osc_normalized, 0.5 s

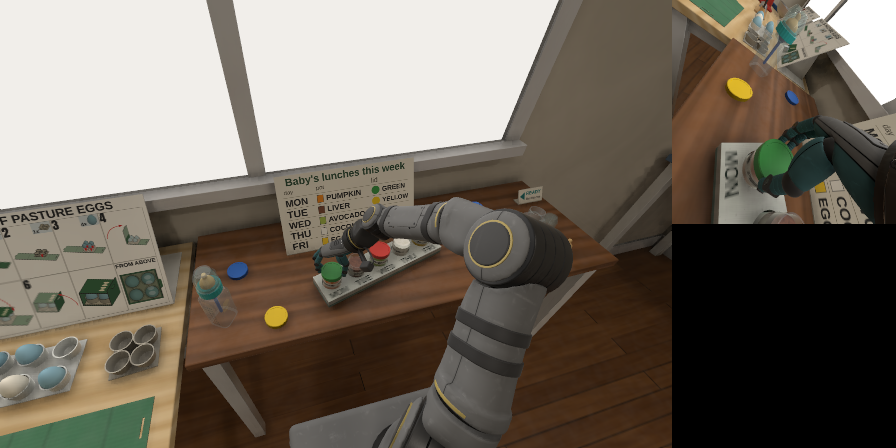R 494 34 75, 0 0 -100, 49 87 0, 50, tips 14 8 105, 21 70 105, 5 70 105. Base. Camera 20 139 698, 71 -17 -69, -24 -97 0

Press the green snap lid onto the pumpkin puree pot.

[-0.003, 0.003, -0.045, 0.000, 0.000, 0.000, 0.14, 0.000, 0.000, 0.000, 0.000, 0.000, 0.000, 0.000, 0.000, 0.000, 0.000, 0.000, 0.000]
